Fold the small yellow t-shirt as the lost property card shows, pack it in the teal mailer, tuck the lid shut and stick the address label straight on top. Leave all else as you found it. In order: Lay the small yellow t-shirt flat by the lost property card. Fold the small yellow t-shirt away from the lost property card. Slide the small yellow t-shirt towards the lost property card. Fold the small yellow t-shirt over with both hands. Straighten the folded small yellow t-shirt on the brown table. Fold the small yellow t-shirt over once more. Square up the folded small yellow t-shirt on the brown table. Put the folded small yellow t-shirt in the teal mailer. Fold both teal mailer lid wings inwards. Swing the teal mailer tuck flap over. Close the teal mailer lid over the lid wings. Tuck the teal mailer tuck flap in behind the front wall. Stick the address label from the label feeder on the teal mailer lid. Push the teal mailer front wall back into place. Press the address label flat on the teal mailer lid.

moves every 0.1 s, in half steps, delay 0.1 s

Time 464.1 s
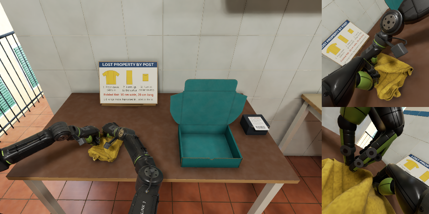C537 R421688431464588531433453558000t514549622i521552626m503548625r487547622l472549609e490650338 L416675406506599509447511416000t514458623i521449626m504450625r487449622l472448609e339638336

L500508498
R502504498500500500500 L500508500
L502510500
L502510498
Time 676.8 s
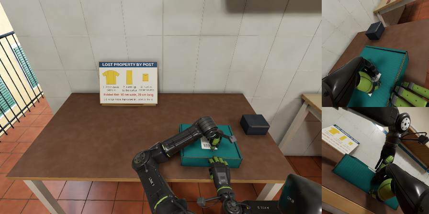C537 R559681375500564577500423564025t515527624i521567625m504567625r487567621l472569609e637667314 L566671395501600495438496421018t515470624i521437625m504437625r487436622l472434609e485653358

L499506474
L500504478
L500504486
L501506492
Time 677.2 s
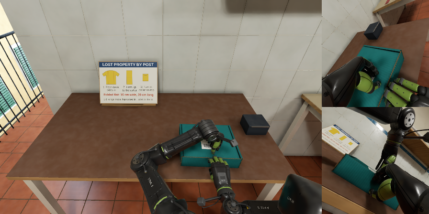C537 R559681375500564577500423564025t515527624i521567625m504567625r487567621l472569609e637667314 L566671391500600495438496421018t515470624i521437625m504437625r487436622l472434609e484654358

hold
hold
L498486500500500504500
L495476507501500508500m500498501
L495476523501500508500m500499500
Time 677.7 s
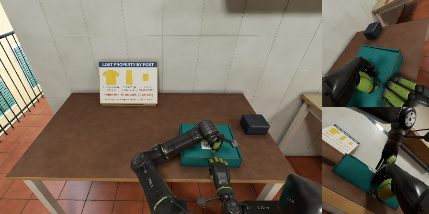C537 R559681375500564577500423564025t515527624i521567625m504567625r487567621l472569609e637667314 L566671390499600495438495421018t515470624i521437625m504436626r487436622l472434609e484653358

L494482539m500500499
L494486557m500501499
L493492567
L494496571
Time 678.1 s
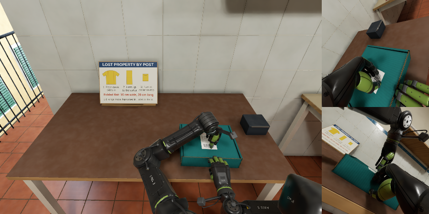C537 R559681375500564577500423564025t515527624i521567625m504567625r487567621l472569609e637667314 L564667397496600495439493421018t515470624i521437625m504436626r487436622l472434609e487650360

L494500569
L491504563
L492508553
L494514535
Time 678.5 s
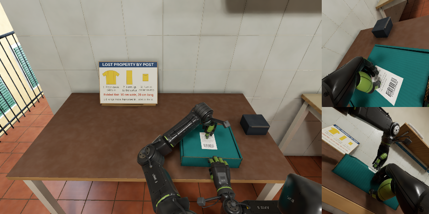C537 R559681375500564577500423564025t515527624i521567625m504567625r487567621l472569609e636667314 L562667412496600494438493421018t515470624i521437625m504437625r487436622l472434609e491649362

L496516517
L498510504
hold
Li500499500
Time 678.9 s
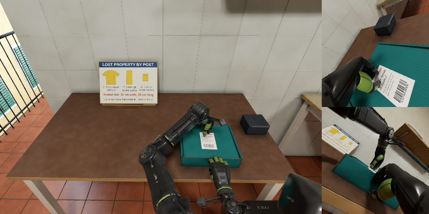C537 R559681375500564577500423564025t515527624i521567625m504567625r487567621l472569609e636667314 L561671419496600494438493422018t515470624i521437625m504437625r487436622l472434609e492650362

hold
L500500498
L500502498
L500504496
L500508496
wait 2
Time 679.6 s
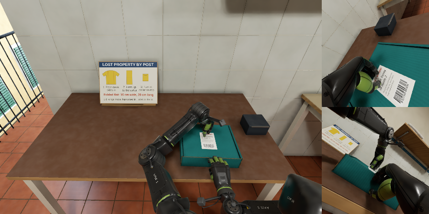C537 R559681375500564577500423564025t515527624i521567625m504567625r487567621l472569609e637667314 L561671419496600496439494421017t515470624i521437625m504437625r487436622l472434609e492650362

Li500498501
L499508492
L500508486m499499501
L500508478i501498501
L499510472
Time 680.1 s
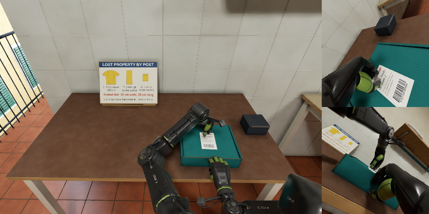C537 R559681375500564577500423564025t515527624i521567625m504567625r487567621l472569609e636667314 L561671418497600496439495421018t515470624i520436625m504436626r487436622l472434609e491650362

L498510468498500502500
L498510468i501501500m501501499
L498510468
L498508468i500502500
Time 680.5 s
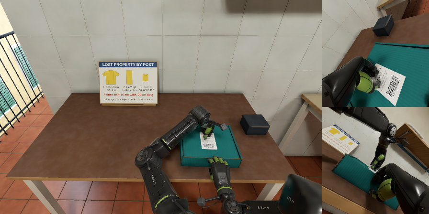C537 R559681375500564577500423564025t515527624i521567625m504567625r487567621l472569609e636667314 L561671414497600497439495421019t515470624i521435626m503436626r487436622l472434609e488651360

L500508468
L501508470
L499508470
L498508468i500501499
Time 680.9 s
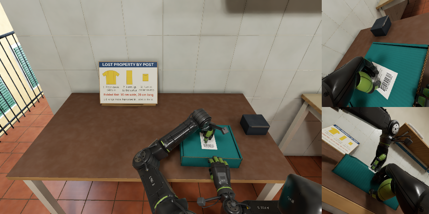C537 R559681375500564577500423564025t515527624i521567625m504567625r487567621l472569609e637667314 L560671408497600496439495421018t515469624i521436626m504437625r487436622l472434609e486652359

L498508468
L501508470
L501506470
L499506470i500500501m500499501
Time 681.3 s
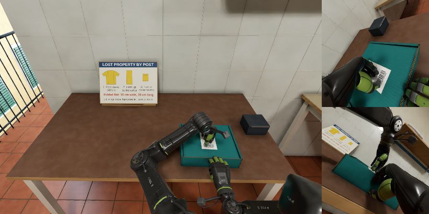C537 R559681375500564577500423564025t515527624i521567625m504567625r487567621l472569609e637667314 L560671402497600496439495421017t515469624i521438625m504437625r487436622l472434609e484653358

L499506470
Rm500499500 L499508470
L498508468
Rm500499500 L498508468
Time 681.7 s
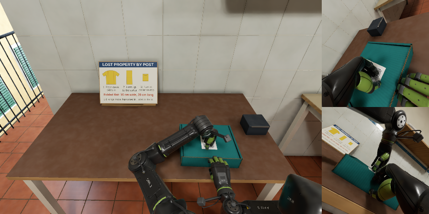C537 R559681375500564577500423564024t515527624i521567625m504566625r487567621l472569609e637667314 L560671397497600496439495421018t515469624i521437625m504437625r487436622l472434609e482653357

Rm500501500 L500508468
Rm500501500 L501508470
L499508474m499500500
L498506480i500499500
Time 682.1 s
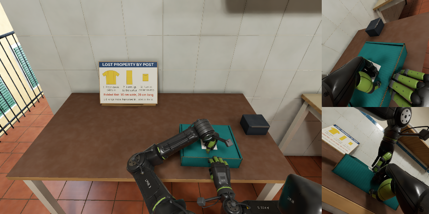C537 R559681375500564577500423564024t515527624i521567625m504566625r487567621l472569609e637667314 L560671392497600496439495421017t515469624i521438625m504437625r487436622l472434609e480653356

hold
L501506492
hold
Lm501500500
L501506494i501501500
hold
L500496498500500500500
L500488500498502502500i500501500
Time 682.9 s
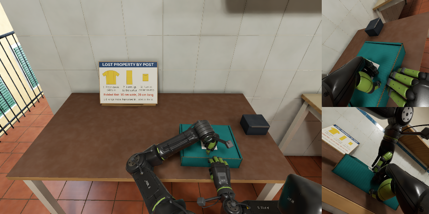C537 R559681375500564577500423564024t515527624i521567625m504566625r487567621l472569609e637667314 L560671390497600496439495421018t515469624i521436625m504437625r487436622l472434609e480654356

L496478504i500501500
L496476521500502502500
L495482541
L496488557
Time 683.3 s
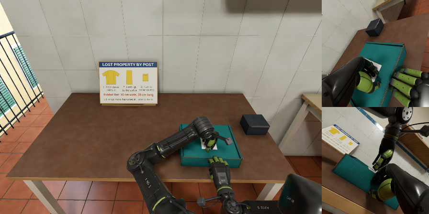C537 R559681375500564577500423564024t515527624i521567625m504566625r487567621l472569609e637667314 L559669392496600495438494422018t515469624i521437625m504437625r487436622l472434609e481652357

L495492567i500499500
L494496571
L492498569
L491504563
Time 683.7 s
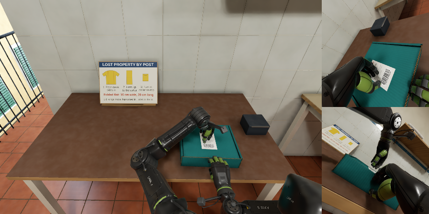C537 R559681375500564577500423564024t515527624i521567625m504566625r487567621l472569609e637667314 L557667407495600495438493422018t515469624i521437625m504437625r487436622l472434609e485650359

L492508555
L494514535
L496516517
L498510504
